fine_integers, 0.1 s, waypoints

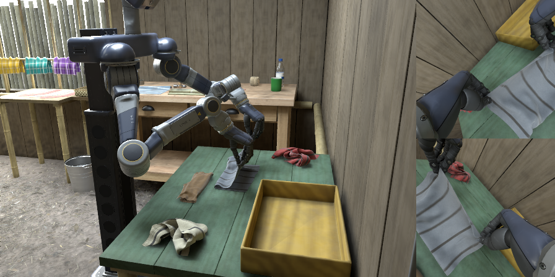R 475 -120 114, -1 4 -100, 94 34 0, 0, tips 13 38 125, 18 52 126, 4 51 126, -13 46 122, -28 49 109. L 486 93 134, -1 -3 -100, -97 26 1, 0, tips 15 -41 125, 22 -51 126, 3 -47 125, -12 -47 121, -28 -49 110. Base. Camera 684 -1299 580, -26 92 -30, 96 26 -2
47482,-12011,11432,-17813,-25484,-337,0,1347,3836,12526,1812,5194,12590,396,5103,12561,-1272,4639,12204,-2783,4919,10896,48598,9288,13444,18952,-24667,266,0,1491,-4085,12491,2156,-5116,12593,305,-4698,12529,-1203,-4693,12118,-2802,-4900,10958,0,0,0

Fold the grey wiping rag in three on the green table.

48804,-12083,10203,-17784,-25529,-333,0,1751,6635,11371,1961,3513,11953,463,4382,12180,-1273,4638,12206,-2776,4915,10897,50172,9418,12059,18980,-24630,372,29,1806,-6840,11237,1930,-3366,11776,461,-3974,12145,-1298,-4778,12114,-2782,-4973,10953,11,15,0
